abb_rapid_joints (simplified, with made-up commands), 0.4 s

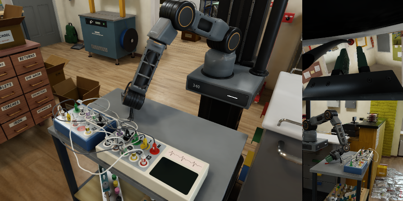R joints 19 60 93 -55 77 -25, 391 -275 879, -63 -63 -46, 71 -71 0, 21. Torso joints 558. Base. Camera 1004 283 1372, -69 -50 -53, -59 81 1
MoveAbsJ [19.2,59.8,92.8,-55.3,76.5,-25.3], v10, fine, tool0;
g_MoveTo 21.1;
Set_torso [557.7];
Set_base [0.0,0.0,0.0];

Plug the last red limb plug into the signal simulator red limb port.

MoveAbsJ [19.3,61.9,91.4,-55.7,75.9,-24.7], v40, fine, tool0;
